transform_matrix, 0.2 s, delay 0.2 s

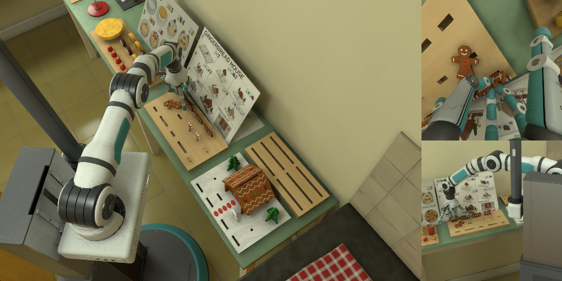R 153 708 54, 0 0 -100, 79 61 0, 4, tips 0 -11 146, 103 -33 138, 6 7 146, -6 7 146, -102 -33 138. Base. Camera 463 -302 1370, -9 50 -86, 99 9 -6
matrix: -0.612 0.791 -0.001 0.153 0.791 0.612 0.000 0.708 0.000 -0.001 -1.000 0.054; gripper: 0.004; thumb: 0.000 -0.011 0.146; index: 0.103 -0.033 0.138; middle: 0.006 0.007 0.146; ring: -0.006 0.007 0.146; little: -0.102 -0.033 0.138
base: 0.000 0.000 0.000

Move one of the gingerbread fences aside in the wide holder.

matrix: -0.612 0.791 -0.001 0.158 0.791 0.612 -0.001 0.677 0.000 -0.002 -1.000 0.109; gripper: 0.000; thumb: 0.000 0.000 0.139; index: 0.100 -0.033 0.140; middle: 0.000 -0.001 0.140; ring: 0.001 -0.001 0.140; little: -0.095 -0.031 0.142
